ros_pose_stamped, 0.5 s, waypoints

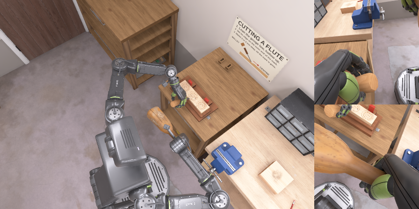R 299 34 1026, -36 11 -93, 91 27 -32, 0, tips 13 51 118, 20 40 121, 5 35 117, -11 44 118, -27 46 108. L 406 263 984, -38 -22 -90, -57 82 4, 27, tips -11 -21 119, 21 -60 123, 6 -66 125, -12 -71 122, -27 -66 109. Base. Camera 107 -254 2278, 14 39 -91, 93 -37 -2
right_pose: {position: {x: 0.2990, y: 0.0336, z: 1.0255}, orientation: {x: -0.599, y: -0.778, z: 0.067, w: 0.179}}
right_gripper: {position: 0.0000}
right_thumb: {thumb_x: 0.0128, thumb_y: 0.0513, thumb_z: 0.1177}
right_index: {index_x: 0.0202, index_y: 0.0398, index_z: 0.1212}
right_middle: {middle_x: 0.0053, middle_y: 0.0349, middle_z: 0.1174}
right_ring: {ring_x: -0.0108, ring_y: 0.0439, ring_z: 0.1182}
right_little: {little_x: -0.0272, little_y: 0.0456, little_z: 0.1079}
left_pose: {position: {x: 0.4060, y: 0.2631, z: 0.9840}, orientation: {x: 0.297, y: -0.928, z: 0.049, w: 0.218}}
left_gripper: {position: 0.0266}
left_thumb: {thumb_x: -0.0114, thumb_y: -0.0212, thumb_z: 0.1194}
left_index: {index_x: 0.0213, index_y: -0.0599, index_z: 0.1234}
left_middle: {middle_x: 0.0057, middle_y: -0.0657, middle_z: 0.1250}
left_ring: {ring_x: -0.0121, ring_y: -0.0713, ring_z: 0.1224}
left_little: {little_x: -0.0267, little_y: -0.0660, little_z: 0.1091}
base: {forward: 0.0000, left: 0.0000, turn_left: 0.000}

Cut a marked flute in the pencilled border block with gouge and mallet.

right_pose: {position: {x: 0.3016, y: 0.0347, z: 1.0255}, orientation: {x: -0.603, y: -0.773, z: 0.055, w: 0.186}}
right_thumb: {thumb_x: 0.0188, thumb_y: 0.0790, thumb_z: 0.1018}
right_index: {index_x: 0.0171, index_y: 0.0206, index_z: 0.1090}
right_middle: {middle_x: 0.0047, middle_y: 0.0347, middle_z: 0.1178}
right_ring: {ring_x: -0.0113, ring_y: 0.0435, ring_z: 0.1185}
right_little: {little_x: -0.0265, little_y: 0.0455, little_z: 0.1078}
left_pose: {position: {x: 0.4060, y: 0.2631, z: 0.9820}, orientation: {x: 0.297, y: -0.928, z: 0.049, w: 0.218}}
left_gripper: {position: 0.0111}
left_thumb: {thumb_x: 0.0037, thumb_y: -0.0562, thumb_z: 0.1105}
left_index: {index_x: 0.0203, index_y: -0.0468, index_z: 0.1179}
left_middle: {middle_x: 0.0051, middle_y: -0.0580, middle_z: 0.1221}
left_ring: {ring_x: -0.0116, ring_y: -0.0656, ring_z: 0.1214}
left_little: {little_x: -0.0260, little_y: -0.0637, little_z: 0.1083}
base: {forward: 0.0001, left: 0.0000, turn_left: 0.000}
